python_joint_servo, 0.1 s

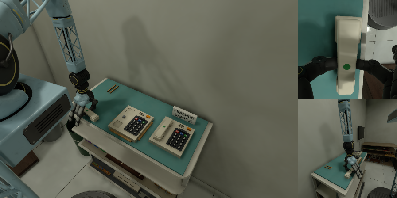R joints -25 76 -3 110 -60 -6 -82, 503 186 35, -6 1 -100, -96 26 6, 29, tips 0 -29 157, 30 102 173, 0 24 159, -30 104 172. Torso joints 904. Base. Camera -98 -452 896, 69 25 -68, 37 -93 3
arm.servo_j([-0.428, 1.325, -0.051, 1.914, -1.045, -0.098, -1.424])
arm.gripper.move(0.029)
arm.move_thumb(0.000, -0.029, 0.157)
arm.move_index(0.030, 0.102, 0.173)
arm.move_middle(0.000, 0.024, 0.159)
arm.move_ring(-0.030, 0.104, 0.172)
torso.move(0.904)
base.move(0.000, 0.000, 0.000)

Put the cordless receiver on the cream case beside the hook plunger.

arm.servo_j([-0.381, 1.302, -0.051, 1.940, -1.007, -0.105, -1.382])
arm.gripper.move(0.015)
arm.move_thumb(0.000, -0.014, 0.151)
arm.move_index(0.030, 0.100, 0.174)
arm.move_middle(0.000, 0.002, 0.148)
arm.move_ring(-0.030, 0.099, 0.174)
